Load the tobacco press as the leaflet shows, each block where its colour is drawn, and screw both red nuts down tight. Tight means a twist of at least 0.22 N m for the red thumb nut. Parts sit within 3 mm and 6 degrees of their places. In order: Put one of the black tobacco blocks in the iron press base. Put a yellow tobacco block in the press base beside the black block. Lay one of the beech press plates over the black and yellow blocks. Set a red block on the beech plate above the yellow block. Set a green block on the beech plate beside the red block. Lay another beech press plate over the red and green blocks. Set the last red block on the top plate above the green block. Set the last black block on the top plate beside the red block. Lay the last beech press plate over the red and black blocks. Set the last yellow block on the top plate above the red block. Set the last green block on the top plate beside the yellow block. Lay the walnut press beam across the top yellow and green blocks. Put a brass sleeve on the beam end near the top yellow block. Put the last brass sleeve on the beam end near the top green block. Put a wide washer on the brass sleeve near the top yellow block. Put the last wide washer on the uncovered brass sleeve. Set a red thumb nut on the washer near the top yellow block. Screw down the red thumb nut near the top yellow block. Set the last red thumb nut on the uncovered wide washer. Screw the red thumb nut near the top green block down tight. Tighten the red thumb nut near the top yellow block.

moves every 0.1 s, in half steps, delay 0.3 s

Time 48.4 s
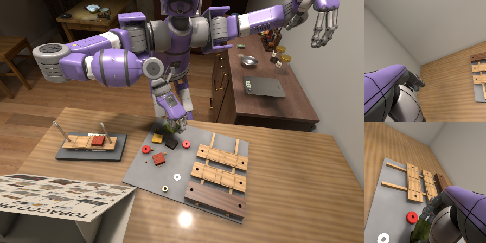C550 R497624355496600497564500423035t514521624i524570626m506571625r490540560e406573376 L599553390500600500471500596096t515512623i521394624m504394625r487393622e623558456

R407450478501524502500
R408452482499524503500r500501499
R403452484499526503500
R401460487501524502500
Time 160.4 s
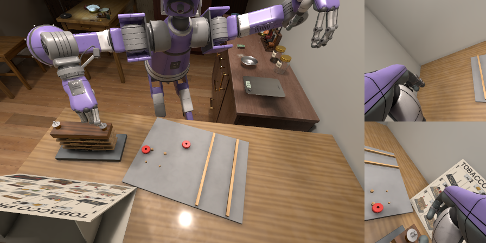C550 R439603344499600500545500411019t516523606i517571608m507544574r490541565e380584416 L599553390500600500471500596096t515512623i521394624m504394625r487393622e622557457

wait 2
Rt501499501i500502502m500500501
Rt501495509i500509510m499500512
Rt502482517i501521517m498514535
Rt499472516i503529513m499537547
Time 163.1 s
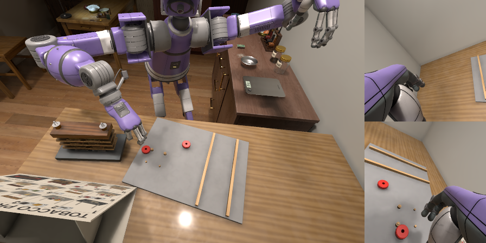C550 R469627342499600500574501433059t515507625i523581625m506581625r490541566e388580397 L599553390500600500471500596096t515512623i521394624m504394625r487393622e622557457

R506538500t500501500i500499500m500499500
R502518499t500505500i500497500m500497500r500501498
R500506500500500500500t500501500i501500500m500499500r500501500
Rt500502500i500501500m500501500
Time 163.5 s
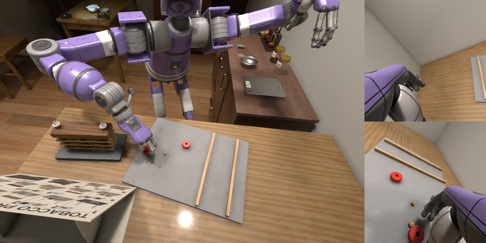C550 R473640341500600500579500439055t515511625i523580625m506581625r490540566e390582393 L599553390500600500471500596096t515512623i521394624m504394625r487393622e622558456

Ri500502500r500500501
R500502500t500502500i500497500m500497500
R500510500t500505500i500495500m500495500
R499520498m500495500
R499522498t500505500i500495500m500495500
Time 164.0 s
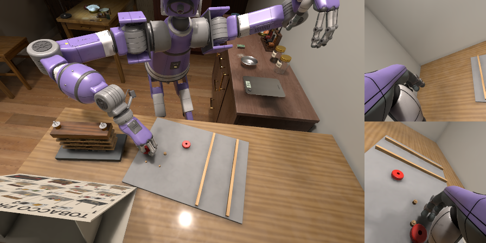C550 R473640341500600500579500439051t515513625i524579625m506580625r490541566e390582393 L599553390500600500471500596096t515512623i521394624m504394625r487393622e622557456

R500518500t500505500i500495500m500495500
Ri500495500m500495500
R500502500t500505500i500495500m500495500
Rt499505500i500495500m500495500
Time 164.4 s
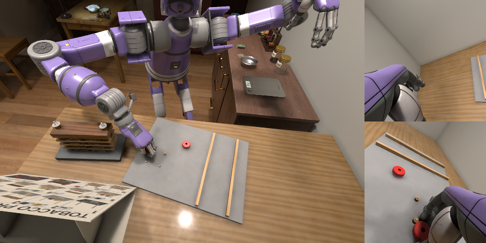C550 R473645341500600500579500439039t515519625i524573625m506573625r490541566e390583393 L599553390500600500471500596096t515512623i521394624m504394625r487393622e622557456

Rt499505500i500501500m500495500
Rt500502500m500495500
Rt500505499i500497499m500498499
Rt501511497i499493499m500496498r500500497
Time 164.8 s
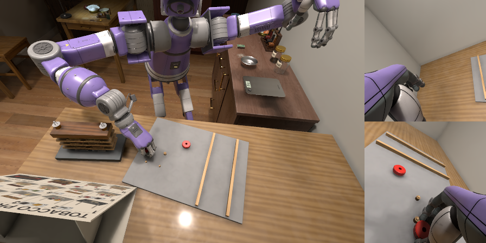C550 R473645341500600500579500439030t515523625i524569626m506568626r490541566e390583393 L599553390500600500471500596096t515512623i521394624m504394625r487393622e622557457

R500498500t500509497i500494499m500497498
R500484500t500509498m500495498r500500497
R496464502t500509498r500500497
R486438502i499496499r500500497
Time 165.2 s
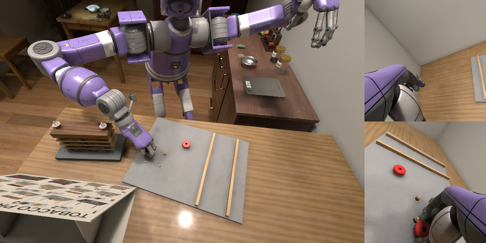C550 R473645341500600500579500439028t516525624i524569625m506568625r490541565e390583393 L599553390500600500471500596096t515512623i521394624m504394625r487393622e622557457

R470418501r500500497
R460408502t501510498m500494498r500500497
R451404503t501512498i499495499
R445404503t501513497i499494499m500493498r500501497
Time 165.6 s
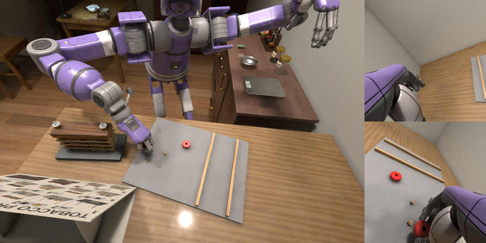C550 R470633341500600500579500439028t515525624i524568625m506567625r490541560e388581397 L599553390500600500471500596096t515512623i521394624m504394625r487393622e622557457

R439408504t501514497
R428422504
R413438504r499501499
R400458504m499493497
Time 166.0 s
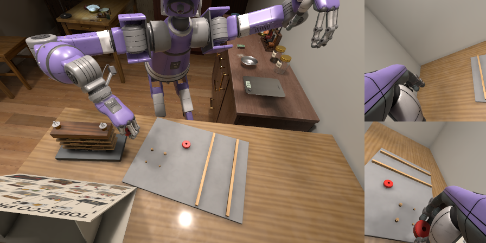C550 R459612342500600500579500439027t516526624i523568625m506567625r490541557e384580404 L599553390500600500471500596096t515512623i521394624m504394625r487393622e622558457

R394474505
R390486506e488520544 Le501500502
R392494506e491522536
R392496506
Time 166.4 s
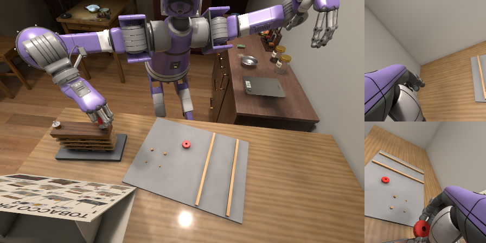C550 R438602343500600500579500439027t516526624i523568625m506567625r489542556e381582414 L599553390500600500471500596096t515512623i521394624m504394625r487393622e622558457

R392498506
R398500505
R409506505
R441520503
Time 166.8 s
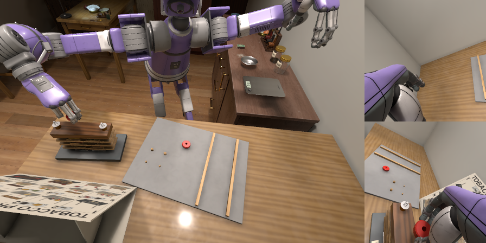C550 R415601345501600500579500439027t516526624i523568625m506567625r489542556e379585421 L599553390500600500471500596096t515512623i521394624m504394625r487393622e622557457

R475530502
R496522500t499511497m501495498r500501500
Rt499508498i500495499m501496499
R500502500
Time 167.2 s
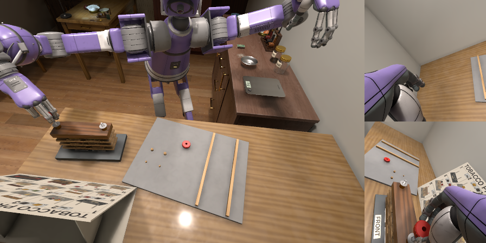C550 R401605346501600500579500439027t516526624i523568625m506567625r489542556e379586424 L598553390500600500471500596096t515512623i521394624m504394625r487393622e622557457

Rt500509498i500496499
hold
R500500500501500497500
R499502498501500493500
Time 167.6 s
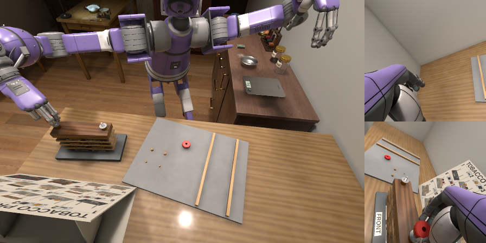C550 R401606346500600500579500439028t515525624i524568625m507568625r489543556e379586424 L599553390500600500471500596096t515512623i521394624m504394625r487393622e622557457

R499506498
R500508500
R500508500
R500506500e502510499
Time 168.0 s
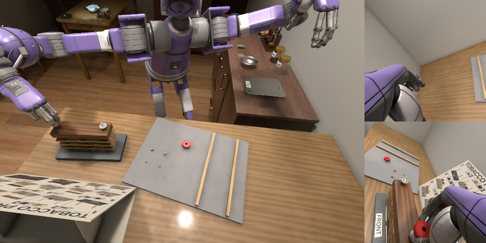C550 R401606345503600501579498439028t515525624i524568625m507568625r489543556e379587424 L599553390500600500471500596096t515512623i521394624m504394625r487393622e622557457

R500506500t502509498m499495498e500506496
R500506500
R500508500
R500506500
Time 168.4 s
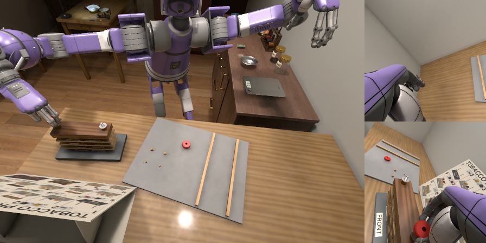C550 R401608345503600501579498439028t515525624i524568625m507568625r489543556e379588425 L599553390500600500471500596096t515512623i521394624m504394625r487393622e622557457

R500508500
R500508500
R500508500
R500506500
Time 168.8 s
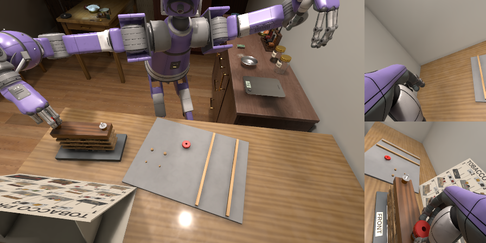C550 R401609345503600501579498439028t516525624i524568625m506567625r489543556e379588425 L599553390500600500471500596096t515512623i521394624m504394625r487393622e622557457

R500504500
R500500500t500511498i499495499m500495499
hold
hold
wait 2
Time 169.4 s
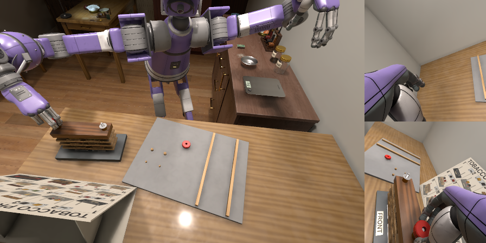C550 R401610345503600501579498439027t516525624i524568625m506567625r489543556e379588425 L599553390500600500471500596096t515512623i521394624m504394625r487393622e622557457

hold
R500502500503542501500t500509498
R500502500504586500500
R501502502503602501500t500511497m500495498e498508553
R500502500503602501500t501512497i499494499m500494498
R500502500503606501500t502514497e501498517
R500502500503606501500m500493498
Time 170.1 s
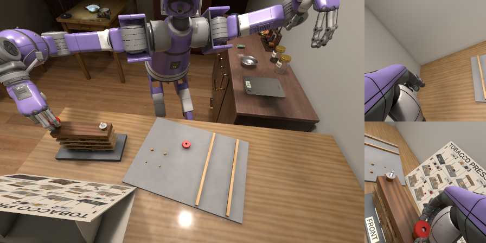C550 R401610345503600502549500413027t515525624i524568625m506567625r489543556e378589431 L599553391500600500471500596096t515512623i521394624m504394625r487393622e622557457

R500502500503604501500
R500502500503604503500e501478445
R499502498505604502500
R499500498504598500500
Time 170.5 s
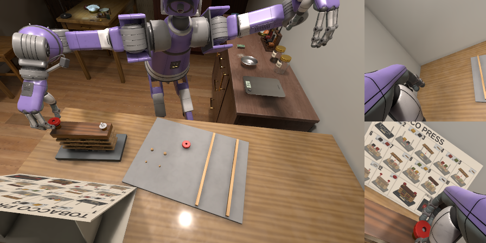C550 R401610346503600501465502406027t514525624i523568625m506567625r489543556e378586433 L599553390500600500471500596096t515512623i521394624m504394625r487393622e623557457

R500500500503562501500
hold
hold
Rt503510498i500497499m500496499
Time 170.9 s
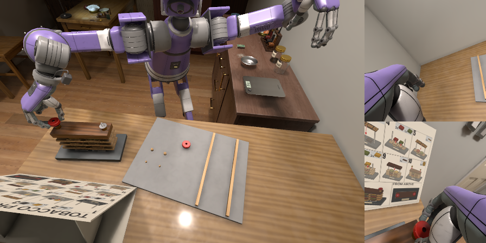C550 R401610345503600501416503446027t514525625i523567625m506567625r489543556e380582419 L599553390500600500471500596096t515512623i521394624m504394625r487393622e622557457

Rt502507498m500497499
Rt500503500i500499500m500499500
Rt499500500i499500500m500501500
Rt499499500i500501500
Rt500499500i500502500m500502500
Rt500498500i500503500m500503500
Rt500495500i500506500m500506500r500499501
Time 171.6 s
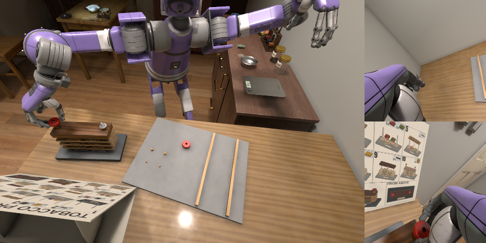C550 R401610345503600501415503447031t514523625i524569625m506568625r489543556e380582418 L599553390500600500471500596096t515512623i521394624m504394625r487393622e622557457

Rt500494500i500507500m500507500r500499505
Ri500505500r501497507
Rt501498500r501498507
Rr500499505
Rr500500503
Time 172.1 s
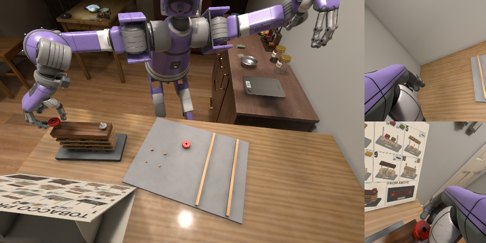C550 R401610345503600501415503447042t514518625i524575625m506575625r489542559e380582418 L599553390500600500471500596096t515512623i521394624m504394625r487393622e622557457

R498502496
R495504478499496503500
R492508460499490507500
R483508459498488505500
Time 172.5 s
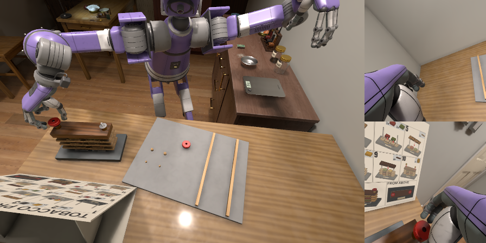C550 R401610345503600501415503447044t515517625i524576625m506576625r490541565e380582418 L599553390500600500471500596096t515512623i521394624m504394625r487393622e622557457

R476508469499488503500t500503499
R470504480498488501500t499506499
R468502490498486501500t497508499
R468502502500486500500t495508499
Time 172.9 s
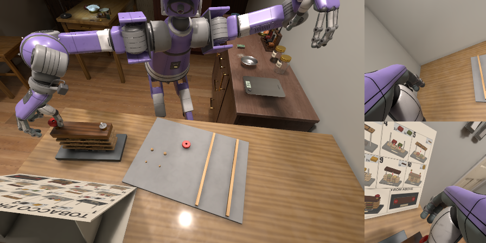C550 R399612338500600501419500441049t517512625i524576625m506576625r490541566e380582416 L599553390500600500471500596096t515512623i521394624m504394625r487393622e622557457

R473502513500486500500t495504500
R479502524500488500500t493501500e491512536
R491502530500488500500t493497500e493512535
R503502529500486500500t494494500e494510533
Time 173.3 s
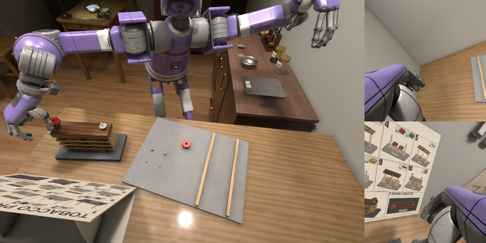C550 R392612336500600500426500433039t519522624i524576625m506576625r490541566e379582420 L599553390500600500471500596096t515512623i521394624m504394625r487393622e622557457

R515502526500486500500t496492501e497508529
R527502519500486500500t499490501
R533500512500486500500t502490501
R534500499500486500500t504492501
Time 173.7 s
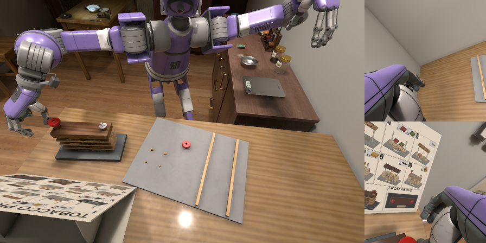C550 R391612341500600500431500427037t511524623i524576625m506576625r490541566e379584425 L598553390500600500471500596096t515512623i521394624m504394625r487393622e622557457

R534500488499488498500t507495501
R529500477499488498500t509498501
R520500470500488500500t510503501
R506500467500488500500t509507500
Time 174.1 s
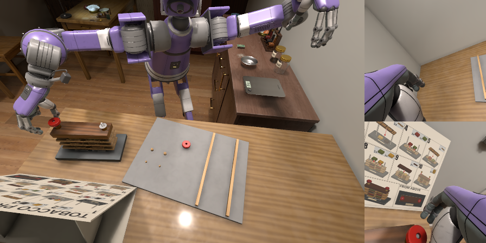C550 R398612343500600500440500420050t507511624i524576625m506576625r490541566e378584427 L598553391500600500471500596096t515512623i521394624m504394625r487393622e622557457

R493500468500488500500t506511500
R483500475500488500500t503512499
R476500484499486498500t499513499
R472500496499486498500t496510499
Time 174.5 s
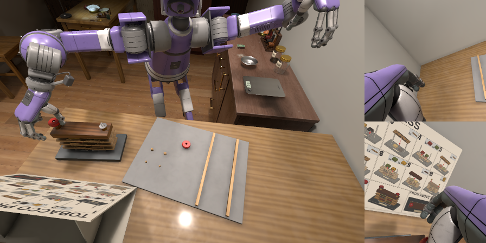C550 R400612336500600501448500415053t520509625i524576625m506576625r490541566e379583422 L599553390500600500471500596096t515512623i521394624m504394625r487393622e622557457

R471500508498488501500t494507499
R475502519498488501500t492501500
R485502528500486500500t490497501
R498502531502486499500t490492501e497512534
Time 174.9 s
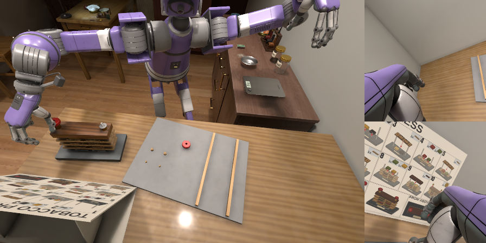C550 R396612334500600500455500411038t524523623i524576625m506576625r490541566e379583423 L599553390500600500471500596096t515512623i521394624m504394625r487393622e622557457

R511502532500486500500t492488502e497512529
R523502525500486500500t496486502e497508523
R531502517500486500500t500487501e503506514
R535502507500488500500t504489501
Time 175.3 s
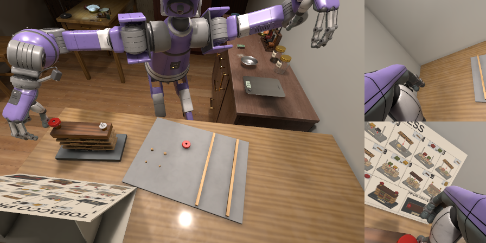C550 R394612339500600500463500407033t512528623i524576625m506576625r490541566e378585429 L598553390500600500471500596096t515512623i521394624m504394625r487393622e622558456

R537500495500488500500t507493501
R533500484502486499500t510497501
R524500475501486497500t510503501
R513500469499488498500t509508500
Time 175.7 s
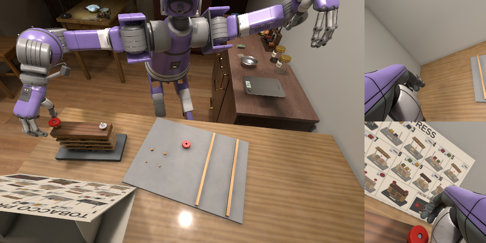C550 R400613341499600500474500403052t507510624i524576625m506576625r490541566e378586431 L598553391500600500471500596096t515512623i521394624m504394625r487393622e622557457

R501500467498488501500t506512500
R489500472500488500500t502515499
R479500481500488500500t497515499
R473500492497486499500t495511499
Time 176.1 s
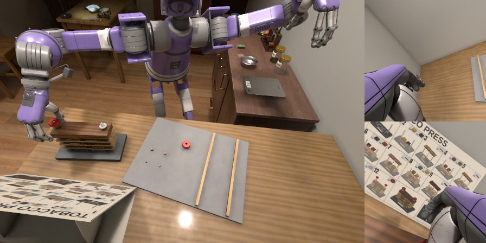C550 R404613336500600500484500401054t521507625i524576625m506576625r490541566e379585426 L599553391500600500471500596096t515512623i521394624m504394625r487393622e622557457

R471500503500486500500t493506500
R474502515500486500500t492501500
R482502525500488500500t492496501
R493502531500488500500t493492501
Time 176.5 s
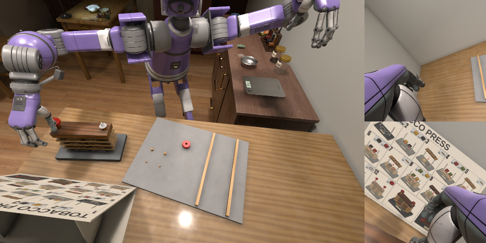C550 R400612333500600500492500400037t522524623i524576625m506576625r490541566e379584426 L599553390500600500471500596096t515512623i521394624m504394625r487393622e622557457

R505502533500486500500t496488501e501512528
R519502529500486500500t499486502e500516522
R528502525501486497500t502487501e500510515
R534502514501486497500t506489501
